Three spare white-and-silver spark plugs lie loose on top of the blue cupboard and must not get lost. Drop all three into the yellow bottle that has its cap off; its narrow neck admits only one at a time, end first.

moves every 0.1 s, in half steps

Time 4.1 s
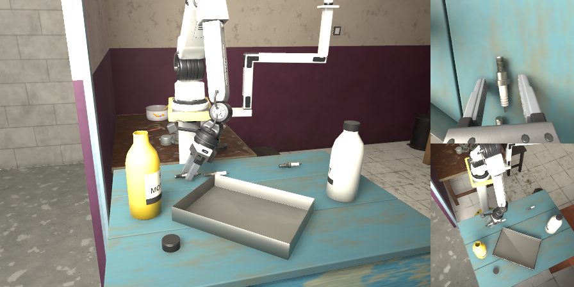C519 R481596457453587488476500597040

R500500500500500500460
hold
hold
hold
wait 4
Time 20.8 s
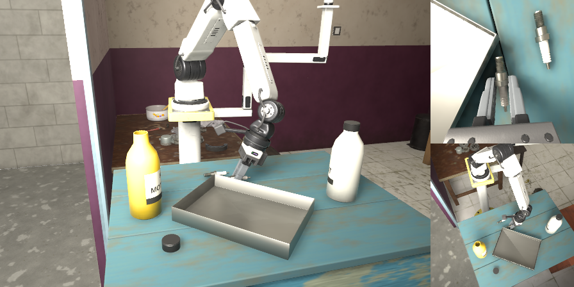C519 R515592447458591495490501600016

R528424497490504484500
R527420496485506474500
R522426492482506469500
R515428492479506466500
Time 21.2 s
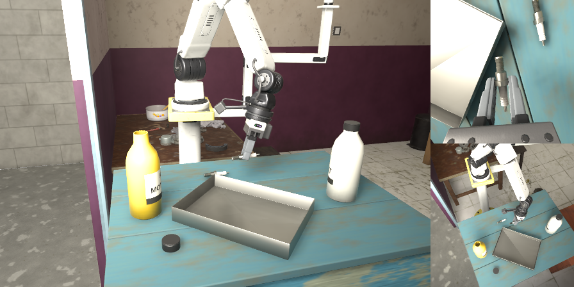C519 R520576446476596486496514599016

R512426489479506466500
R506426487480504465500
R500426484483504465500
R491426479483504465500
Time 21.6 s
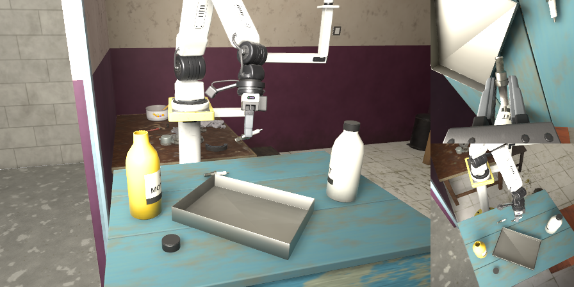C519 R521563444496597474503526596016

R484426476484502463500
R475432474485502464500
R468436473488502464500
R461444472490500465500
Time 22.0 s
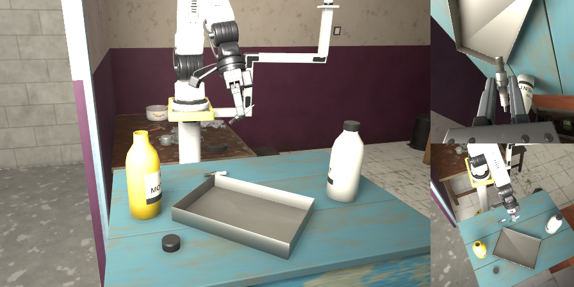C519 R515547438523590463514534593016

R455448470491500467500
R449454468494500464500
R442458467495500462500
R436464465498500462500
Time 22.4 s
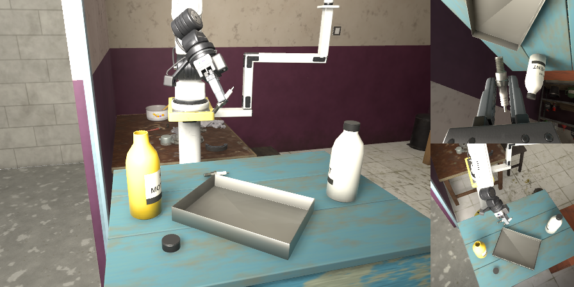C519 R505539432542581460522534591016

R431468464499502460500
R427476462502502460500
R426482464505502460500
R425490466509504461500
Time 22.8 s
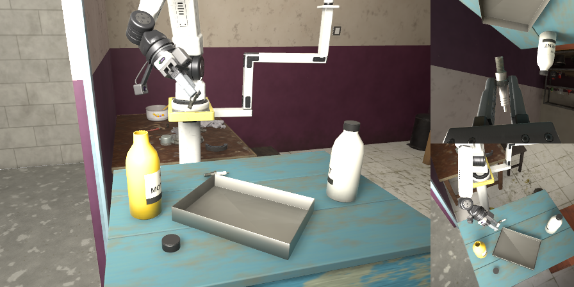C519 R489533424565564460533523592016

R425494466511506462500
R425500466511506462500
R425506466511506462500
R426514467510506469500
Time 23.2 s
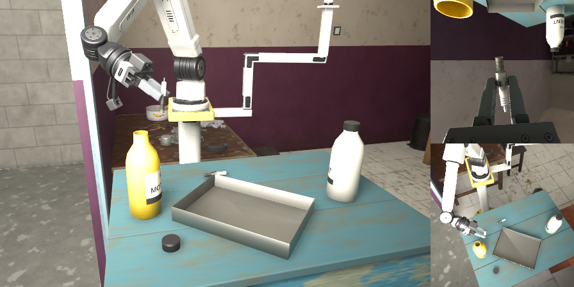C519 R473533417579548462541506591016

R429524469508506478500
R446530478506504487500
R469528487
R487520494
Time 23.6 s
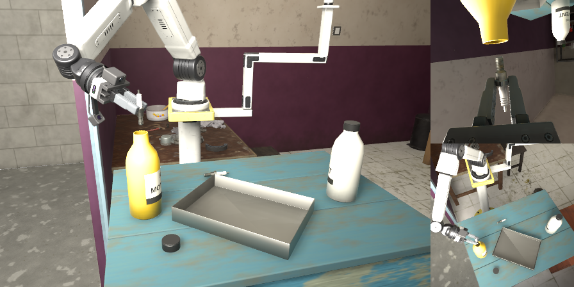C519 R463538413582542461543499590016

hold
hold
hold
R502508501
R502516501
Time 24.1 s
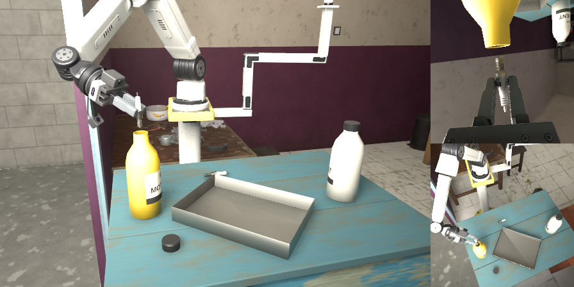C519 R463540413582543461543500590015

R500524500498500499500
R500526500
R500526500
R500522500
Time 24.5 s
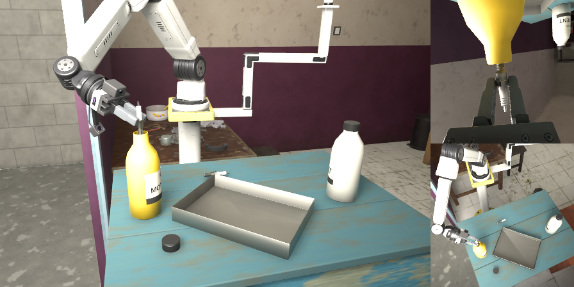C519 R463545413582542461543500590015

R500514500
R500508500499500502525
hold
hold
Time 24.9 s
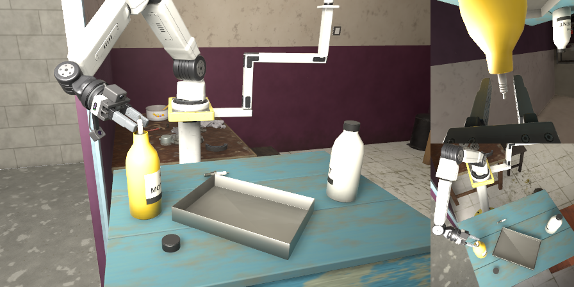C519 R463547413582542461543501590039

hold
hold
hold
R501486506501500498500
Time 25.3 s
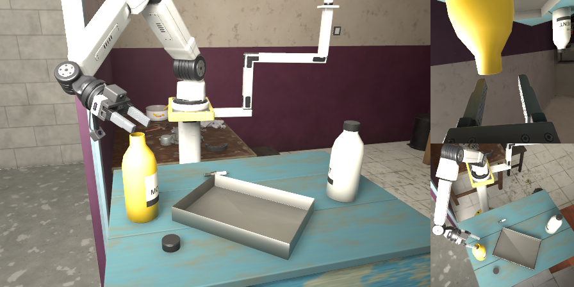C519 R463547413582542461543501590040

R503472513502500501500
R515470528503496513500
R531476541504492524500
R540488546504490532500
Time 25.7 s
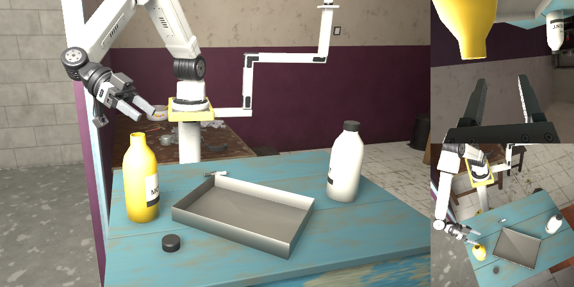C519 R465542417580547463541502591040

R540500546503488537500
R539510543503488537500
R539514543503488537500
R541518542505488538500
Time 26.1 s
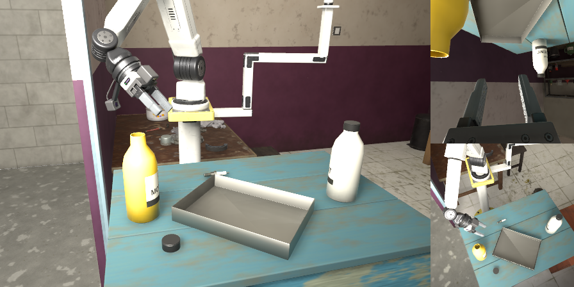C519 R474543427566569471531509594040

R539520541505488538500
R538522539503488537500
R536524538503488537500
R536526538503488537500
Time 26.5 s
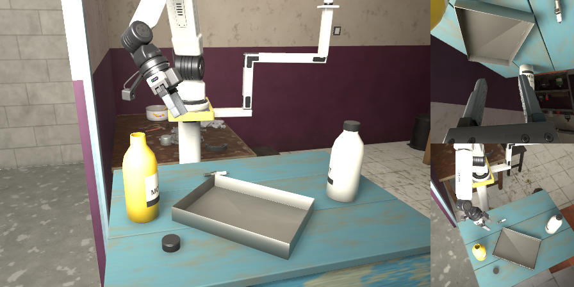C519 R482547435547585478520514597040

R536526538505490538500
R536528538506490536500
R534530537505488535500
R532532537503488537500
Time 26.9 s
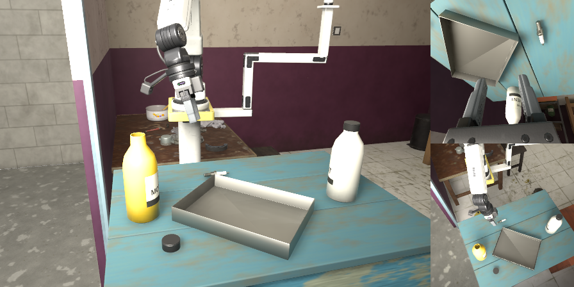C519 R490553443525596484508514599040

R530532536503488537500
R530534533503488537500
R530536533505488538500
R528538532505488538500
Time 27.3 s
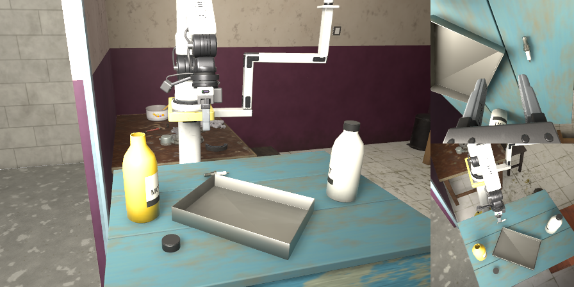C519 R496560450500599488496512599040

R526540532503490537500
R522542529503490537500
R521544528503488537500
R518546525506488536500
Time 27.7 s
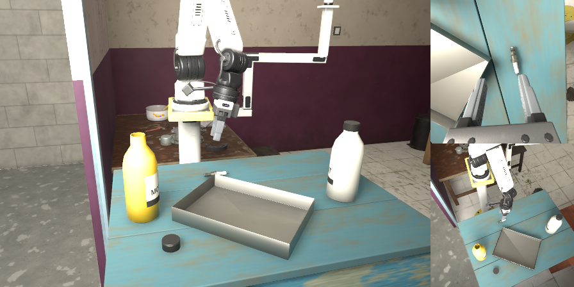C519 R501568456477597489487508599040

R515550520505490535500
R510558516504492529500
R505562512502492523500
R501550508
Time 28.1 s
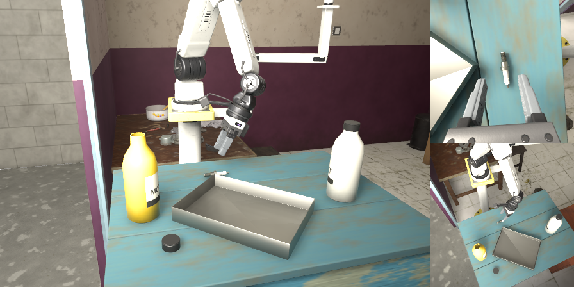C519 R503581460455589490478500598040

R499534504
R499518502500500500500
hold
hold
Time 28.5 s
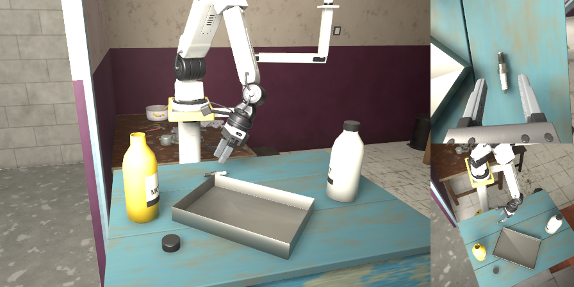C519 R503585461453588489477500597040

hold
R498508499
R496520499
R493534496500498500500
R493540496
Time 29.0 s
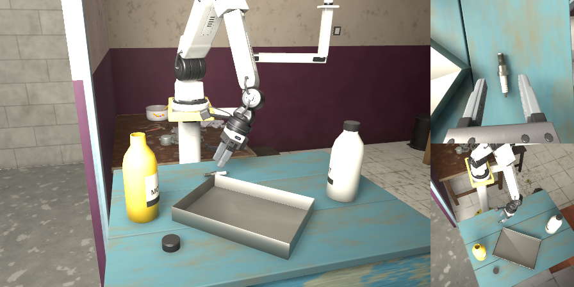C519 R502589460454588489477500597040

R491538498500498500500
R493532499
R496522499
R498512499
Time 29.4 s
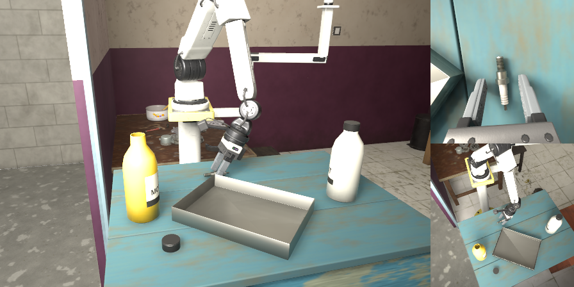C519 R501596460454588489476500597040

hold
R500502500
R500502500500500500460
hold
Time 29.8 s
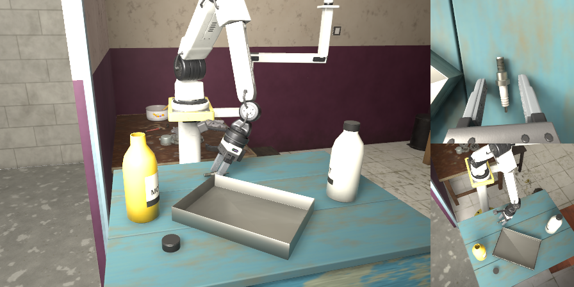C519 R501597460454588489476500597034

hold
hold
hold
hold
R500484500
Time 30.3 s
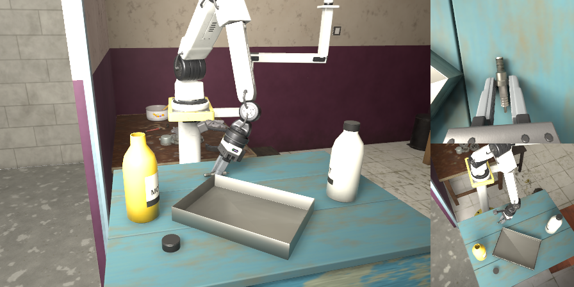C519 R501596460454588489476500597017

R501466498498500499500
R498448490498504490500
R494436482497508479500
R488436477496512471500
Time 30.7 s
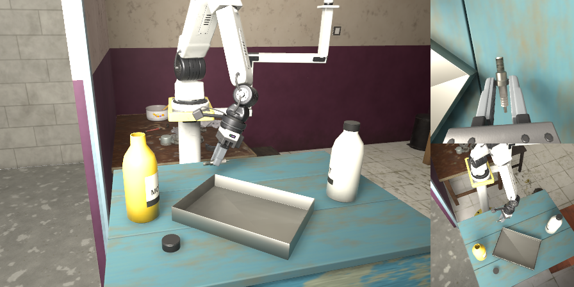C519 R500585457462592489480504598017

R485444474494514466500
R483450473495514465500
R482452472494514464500
R479454469494514464500
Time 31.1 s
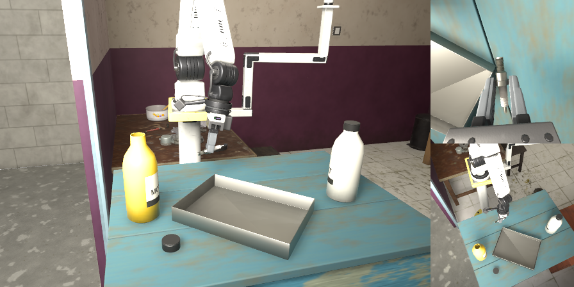C519 R497576452482598488490511599017

R477454468494514466500
R477454465494514466500
R474456465494514464500
R474458465494512464500
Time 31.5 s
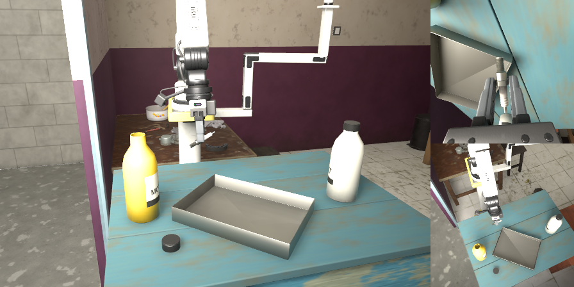C519 R491565445509598483506516599017

R474458463494512464500
R474458463495514465500
R471460463495514465500
R471462463494514464500
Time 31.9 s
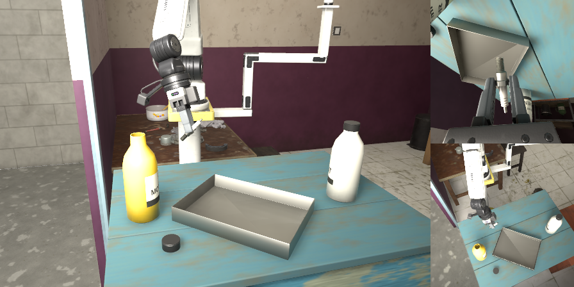C519 R485557437532592478519517597017

R471462463494514464500
R471462460494514464500
R468462460495514465500
R467462459495514465500
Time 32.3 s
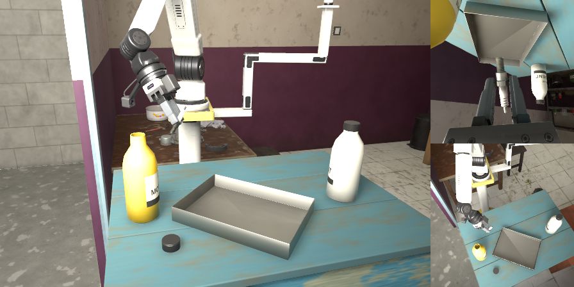C519 R479549429551580470533514593017

R467464459494514464500
R467464459494514464500
R465466458494514464500
R463468456495514465500
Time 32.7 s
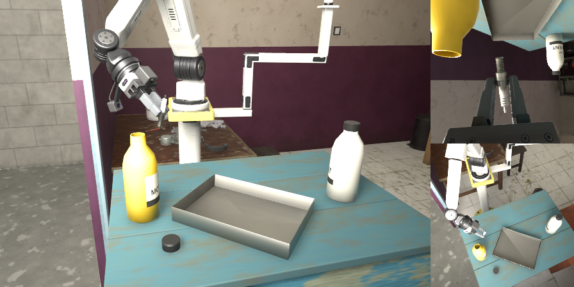C519 R473542421565566462544508590017

R461472457494514466500
R459478455496512471500
R459486455496508476500
R469500466497506487500
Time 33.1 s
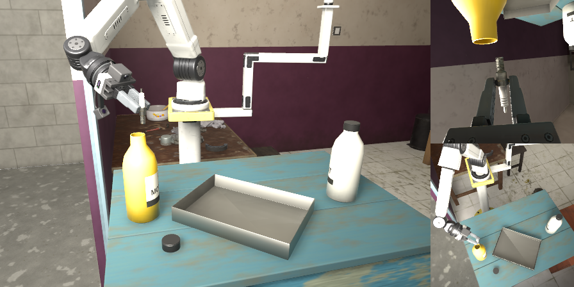C519 R463538411575548454552500585017

R481512482
R492510494
R497504497500500500500
hold
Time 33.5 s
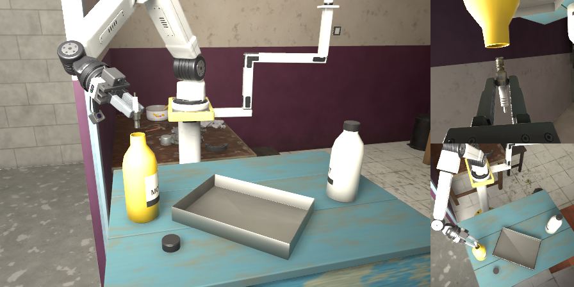C519 R462539410574548453553500585017

hold
hold
R502508501
R500518500
R500526500
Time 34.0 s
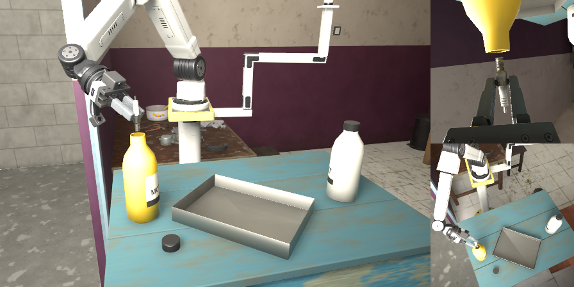C519 R462541410574548453553500585017

R500528500
R500526500
R500520500
R500514500
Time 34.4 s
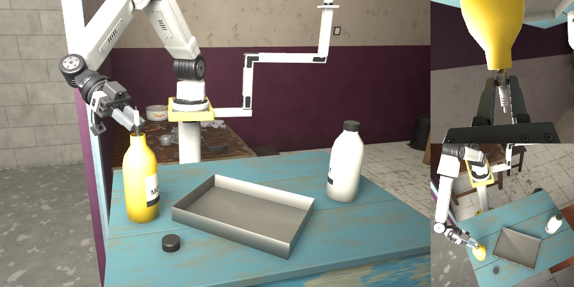C519 R462546410574548453553500585017

R500508500501498498523
hold
R500500500500500500500
R500500500
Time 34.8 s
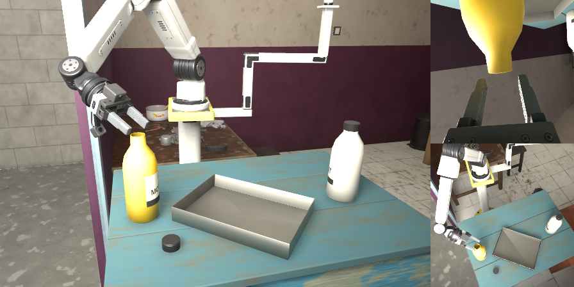C519 R462547410575548454552500585040

hold
hold
R499486502500500500528
R496472502502500501500
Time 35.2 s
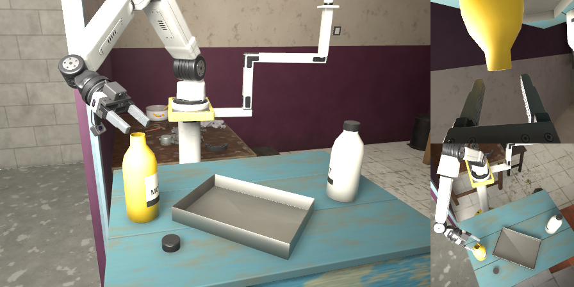C519 R462545410575548454553500585057

R486456507507500511500
R477450515512500520500
R465448520515500526500
R458456525518500528500
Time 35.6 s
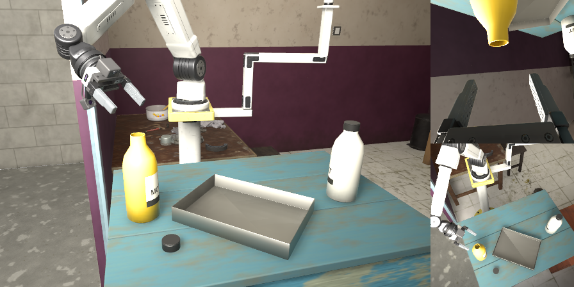C519 R456535413567562459553500585068

R457466527517500527500
R461474525515500523500
R469482518510500516500
R478488513505500509500
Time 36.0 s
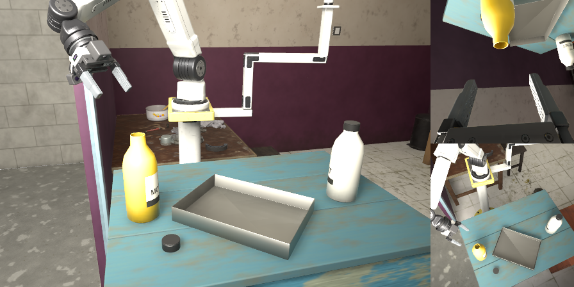C519 R449530418557574465553500585068

R489494507
hold
hold
hold
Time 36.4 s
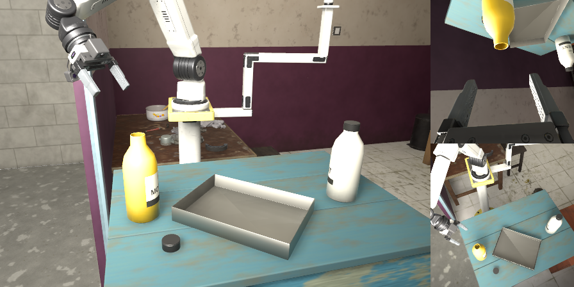C519 R448530418556575465553500585068

hold
hold
hold
hold
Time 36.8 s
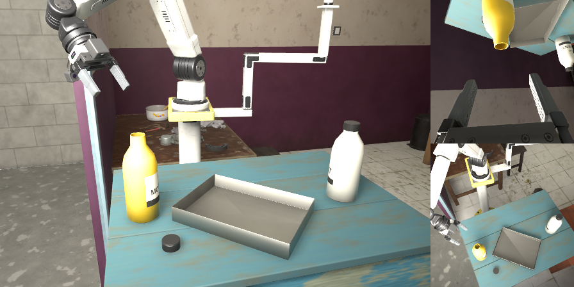C519 R448530418556575465553500585068

done
